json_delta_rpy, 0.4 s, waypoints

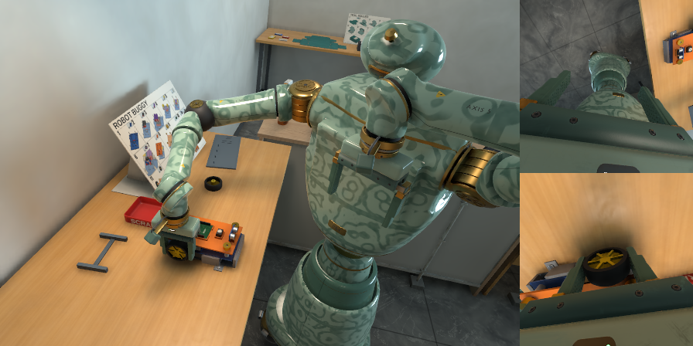R 524 -251 39, 0 0 -100, 55 -84 0, 63. L 334 102 349, 0 0 -100, 0 -100 0, 110. Base. Camera 817 278 728, -61 -55 -57, -71 70 9

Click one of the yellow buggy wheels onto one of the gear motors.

{"right": {"position": {"x": -7.2, "y": -4.7, "z": -0.3}, "grip": 0.48}, "left": {"position": {"x": -0.1, "y": 0.1, "z": 0.0}}, "base": {"forward": 0.2, "left": 0.1, "turn_left": 0.1}}
